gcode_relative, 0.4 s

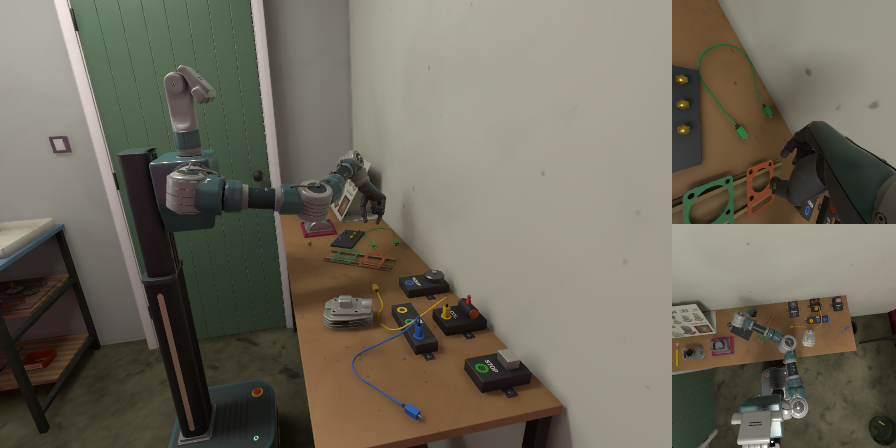R 628 63 129, -20 -41 -89, 96 11 -27, 18, tips 15 23 124, 15 70 125, 6 43 74, -10 40 66, -21 39 60. Base. Camera 292 -1148 581, 15 93 -35, 98 -18 -5

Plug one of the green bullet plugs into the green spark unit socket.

G91 G1 X7.7 Y62.9 Z-46.2 A-2.3 B-10.1 C-3.3 S17.8
